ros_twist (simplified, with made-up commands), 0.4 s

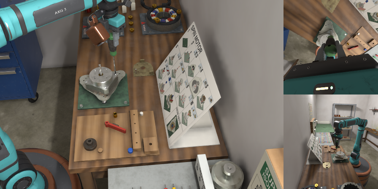R 579 113 1044, 0 0 -100, 45 -89 0, 31. Camera 233 -841 1801, 30 62 -73, 89 -46 -1

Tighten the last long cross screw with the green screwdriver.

twist: {linear: {x: -0.003, y: -0.003, z: 0.002}, angular: {x: 0.01, y: 0.01, z: 1.94}}
gripper: {position: 0.022}
